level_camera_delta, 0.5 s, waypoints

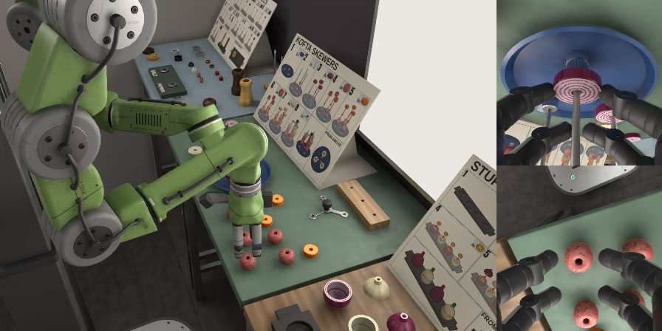R -11 722 700, 0 100 0, -8 0 100, 33, tips 18 -25 147, 18 24 146, -18 25 146, -18 -25 146. L -44 734 997, 23 82 52, -91 -1 42, 35, tips 18 23 147, 18 -28 147, -18 -12 144, -18 11 143. Base. Camera 795, 0 59 80, 100 1 0

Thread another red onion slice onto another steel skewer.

R500500500500500500501t501500500i500500500m500500500r500500500 L500507500500500500485t500495499i500508498m500496501r500505502 B500500500
